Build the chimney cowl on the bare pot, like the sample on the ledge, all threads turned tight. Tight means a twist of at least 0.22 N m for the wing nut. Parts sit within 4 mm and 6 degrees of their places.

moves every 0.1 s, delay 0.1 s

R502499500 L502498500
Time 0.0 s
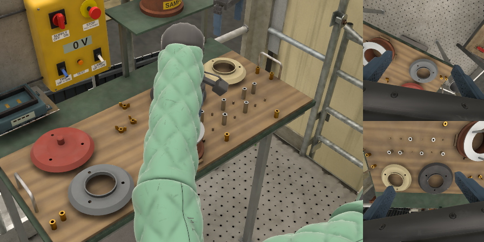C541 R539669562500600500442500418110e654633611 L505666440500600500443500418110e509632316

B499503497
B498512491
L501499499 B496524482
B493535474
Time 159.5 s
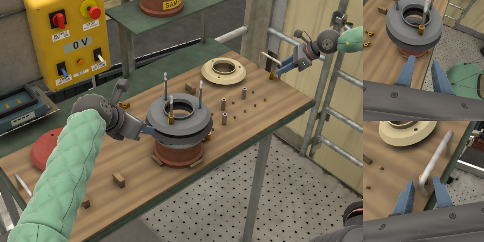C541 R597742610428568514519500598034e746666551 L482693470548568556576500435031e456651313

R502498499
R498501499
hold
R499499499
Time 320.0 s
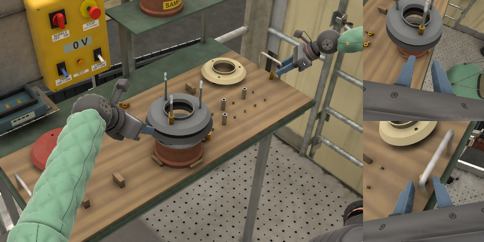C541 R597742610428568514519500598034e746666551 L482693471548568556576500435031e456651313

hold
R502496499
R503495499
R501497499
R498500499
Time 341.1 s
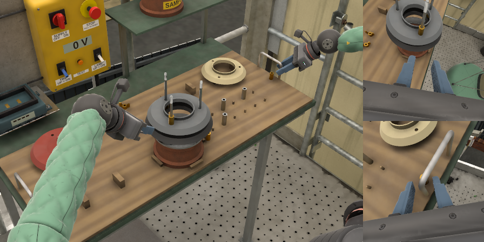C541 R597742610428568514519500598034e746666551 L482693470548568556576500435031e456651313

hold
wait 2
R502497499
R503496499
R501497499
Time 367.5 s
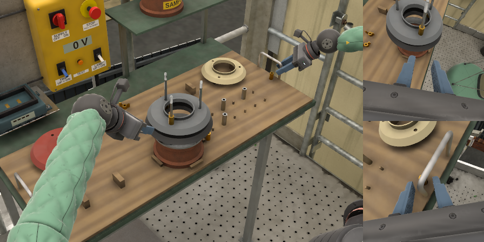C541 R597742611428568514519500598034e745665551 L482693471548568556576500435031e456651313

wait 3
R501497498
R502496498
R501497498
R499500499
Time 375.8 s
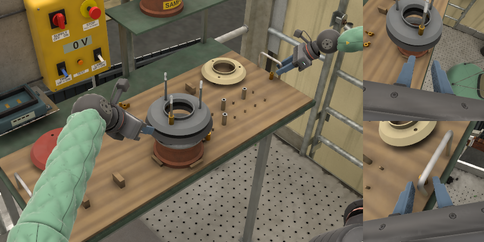C541 R597742610428568514519500598034e745665551 L482693470548568556576500435031e456651313

hold
hold
R502497498
R503496497
R501497498
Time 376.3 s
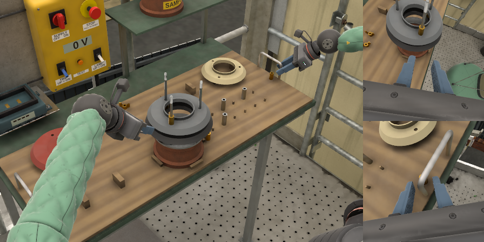C541 R597742610428568514519500598034e746665551 L482693471548568556576500435031e456651313

R498500499
hold
hold
hold
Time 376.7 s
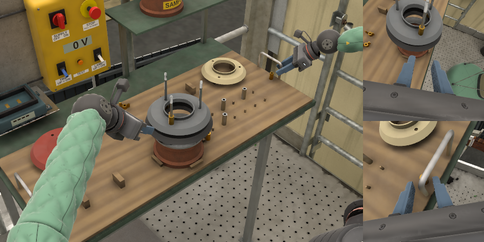C541 R597742610428568514519500598034e746665551 L482693471548568556576500435031e456651313

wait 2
R502497499
R503496498
R501497499
R498500499
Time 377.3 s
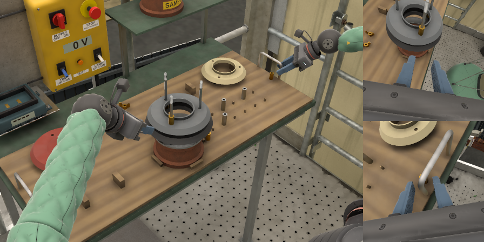C541 R598742610428568514519500598034e746665550 L482693471548568556576500435031e456651313

R497501499
hold
hold
hold
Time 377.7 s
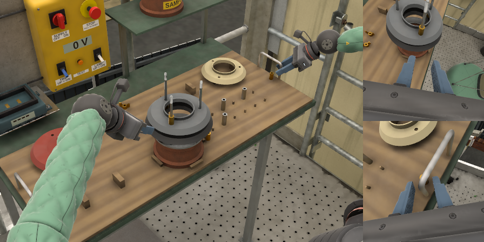C541 R597742610428568514519500598034e745665551 L482693471548568556576500435031e456651313

hold
R502496499
R503495500
R501497500
R499501500
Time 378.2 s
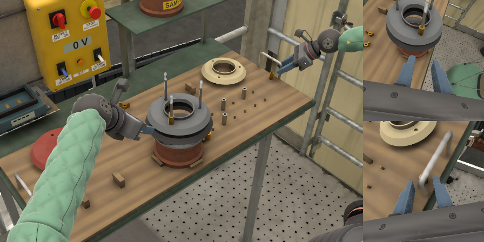C541 R597741610428568514519500598034e746665550 L482693470548568556576500435031e456651313

R498501499
R499499499
hold
hold
hold
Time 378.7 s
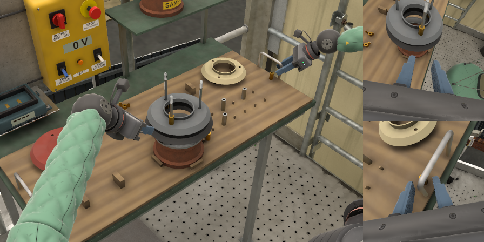C541 R597742610428568514519500598034e746666551 L482693471548568556576500435031e456651313

hold
R502497498
R503496497
R501497498
R498500499
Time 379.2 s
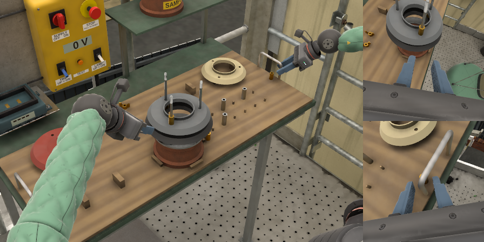C541 R598742610428568514519500598034e746666550 L482693471548568556576500435031e456651313

hold
hold
R500498499
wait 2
R502497498
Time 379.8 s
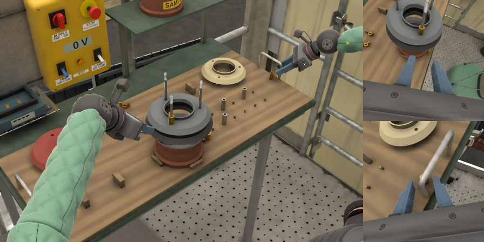C541 R597742610428568514519500598034e746666551 L482693470548568556576500435031e456651313

R503496498
R501497499
R498500500
hold
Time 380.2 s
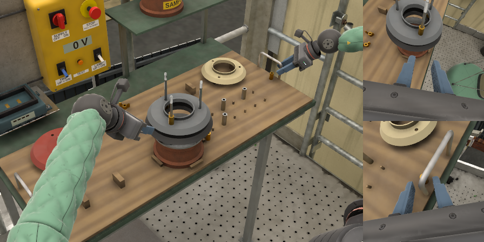C541 R597742610428568514519500598034e746666550 L482693470548568556576500435031e456651313

hold
hold
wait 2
R502497498
R503496498
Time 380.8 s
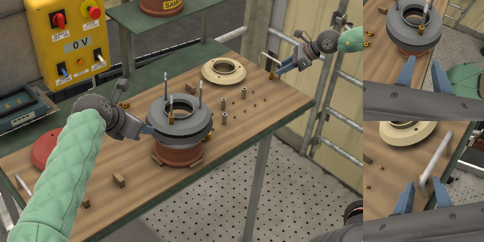C541 R597742610428568514519500598034e746666551 L482693470548568556576500435031e456651313

R501497499
R498500499
hold
hold
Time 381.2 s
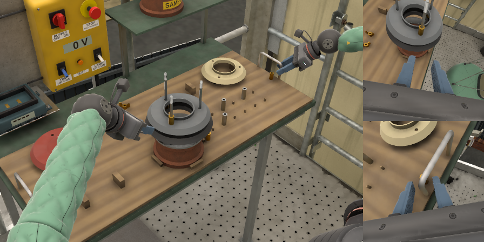C541 R597742610428568514519500598034e746666551 L482693470548568556576500435031e456651313

R500498499
hold
hold
R502497499
R503496499
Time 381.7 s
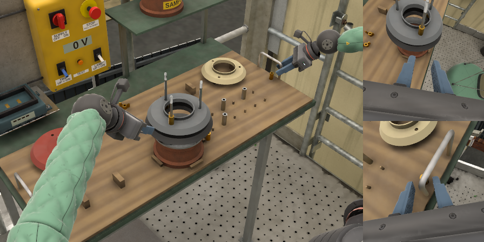C541 R597742610428568514519500598034e746666551 L482693470548568556576500435031e456651313

R501497499
R498500499
hold
hold
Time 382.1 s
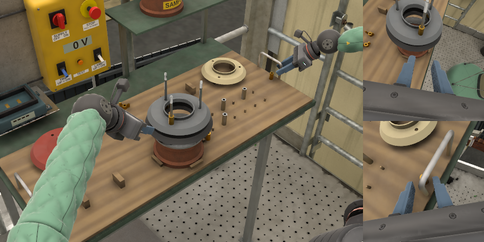C541 R597742610428568514519500598034e746666551 L482693470548568556576500435031e456651313

hold
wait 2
R502497499
R503495499
R501497499
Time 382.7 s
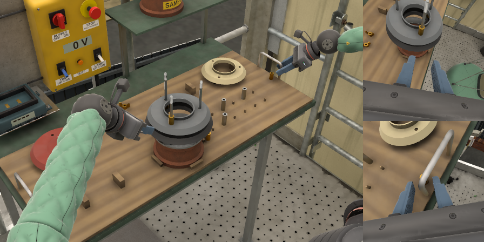C541 R597742610428568514519500598034e746666551 L482693471548568556576500435031e456651313

R498500499
R498501499
hold
hold
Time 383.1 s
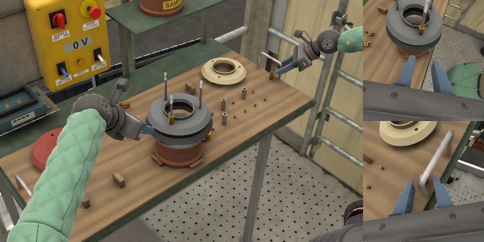C541 R597742610428568514519500598034e746666551 L482693471548568556576500435031e456651313

hold
R500498499
R500498499
R502497499
R503496499
R501497500
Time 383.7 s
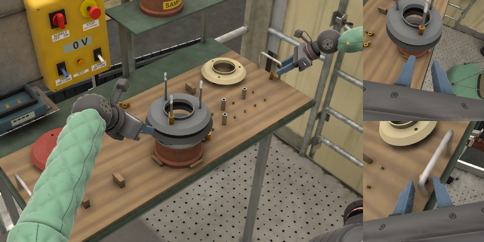C541 R597742610428568514519500598034e746666551 L482693471548568556576500435031e456651313

R498500500e491495505
Re491495505
hold
hold
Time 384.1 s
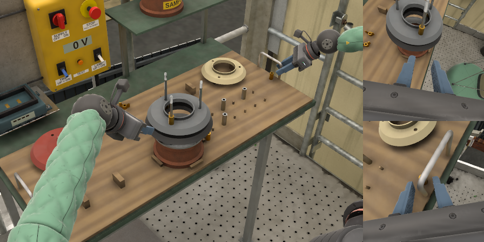C541 R597742611428568514519500598034e745665551 L482693471548568556576500435031e456651313

hold
R502497498
R503496497
R501498498
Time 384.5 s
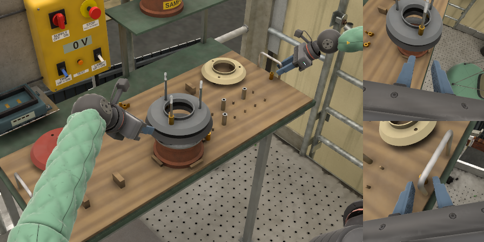C541 R597742610428568514519500598034e746665551 L482693471548568556576500435031e456651313

R498500499
hold
R499499499
R500499499
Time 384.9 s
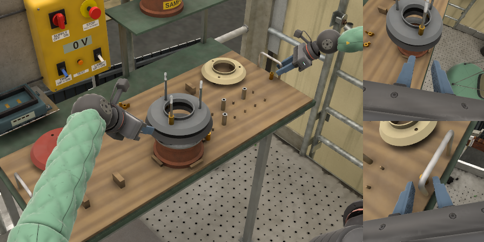C541 R597742610428568514519500598034e746665551 L482693471548568556576500435031e456651313

hold
hold
R502496499
R503495498
R501497499
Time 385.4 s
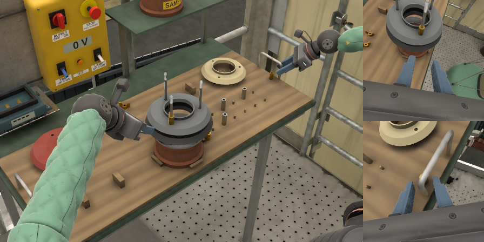C541 R597742610428568514519500598034e746665551 L482693471548568556576500435031e456651313

R498500499
R498501499
hold
hold
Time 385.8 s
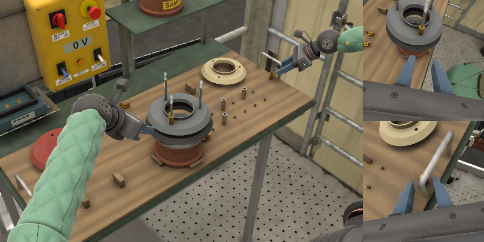C541 R597742610428568514519500598034e745665551 L482693470548568556576500435031e456651313

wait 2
R502497499
R503496499
R501497500
R498500500
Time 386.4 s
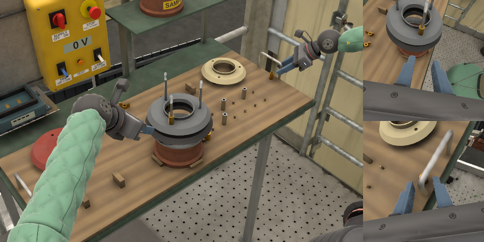C541 R597742610428568514519500598034e746665550 L482693471548568556576500435031e456651313

hold
hold
hold
hold
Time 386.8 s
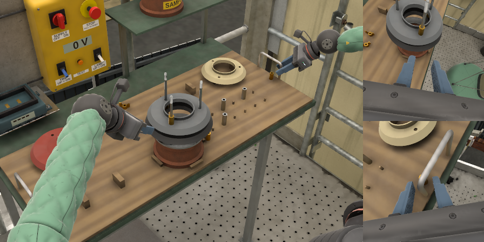C541 R597742610428568514519500598034e745665551 L482693471548568556576500435031e456651313

hold
R502497499
R503496499
R501497499
R498500499
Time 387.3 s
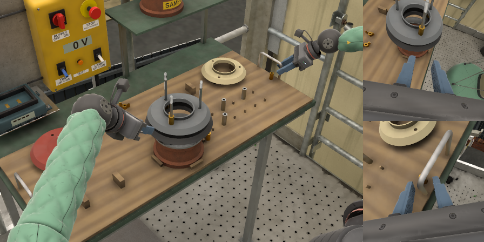C541 R598742610428568514519500598034e746665550 L482693471548568556576500435031e456651313

hold
hold
hold
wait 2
R502497498
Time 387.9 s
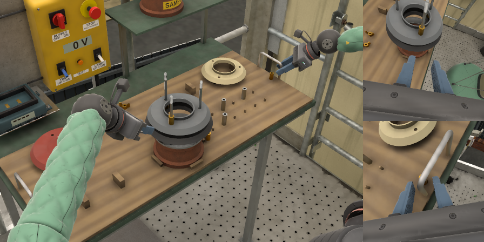C541 R597742610428568514519500598034e746665551 L482693471548568556576500435031e456651313

R503496497
R501497498
R498500499
R497501499
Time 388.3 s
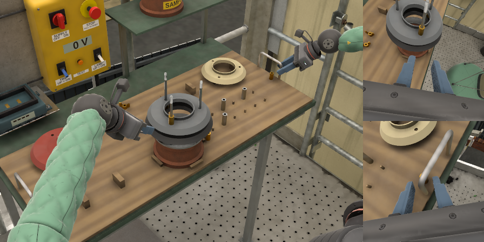C541 R598742610428568514519500598034e746665550 L482693470548568556576500435031e456651313

hold
hold
hold
hold
R502496499
